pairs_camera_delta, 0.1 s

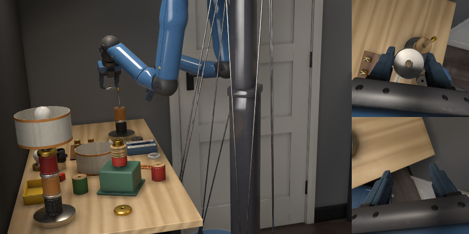R -136 -113 2325, -39 79 48, -1 -52 85, 68. L -300 -148 2056, -13 68 73, 96 -11 27, 56. Base. Camera 659, -4 -96 -26

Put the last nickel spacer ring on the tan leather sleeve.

R: position x=+0 y=+0 z=+0 | L: position x=+11 y=-13 z=+18 rotation rx=+0.7 ry=+2.0 rz=+0.2 grip=-9 | base forward=+0 left=+0 turn_left=+0.0
